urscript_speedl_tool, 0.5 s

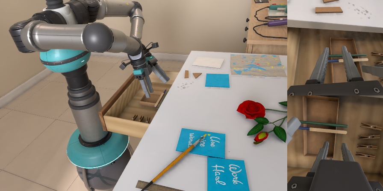R -39 561 858, 19 98 -7, -39 1 -92, 32. L 44 546 937, 59 66 -47, -40 -27 -88, 32. Camera 642, -6 55 83, 99 12 0

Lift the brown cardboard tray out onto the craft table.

speedl(in_tool([0.000, 0.000, 0.000, 0.00, 0.00, 0.00]), a=5) # right
rq_move(154) # right
speedl(in_tool([0.024, -0.004, 0.070, 0.36, -0.09, 0.34]), a=5) # left
rq_move(154) # left
